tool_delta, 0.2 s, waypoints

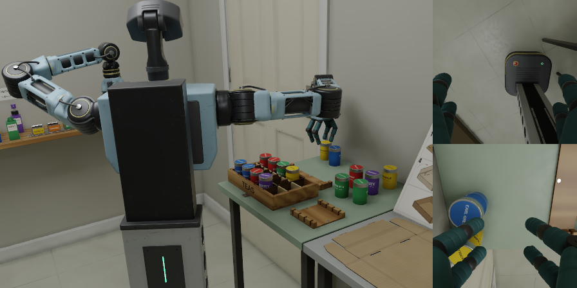R 381 532 1595, -2 100 -1, -89 -2 -46, 43, tips 19 -30 131, 19 30 131, -19 30 131, -19 -30 131. L -388 356 1515, 0 100 0, 100 0 -4, 112, tips 19 66 131, 19 -66 131, -19 -66 131, -19 66 131. Base. Camera 649, -2 31 95, 100 7 0

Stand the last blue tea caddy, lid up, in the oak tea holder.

R511452507501501500501i500501500m500500500r500499500 L500499500 B500500500
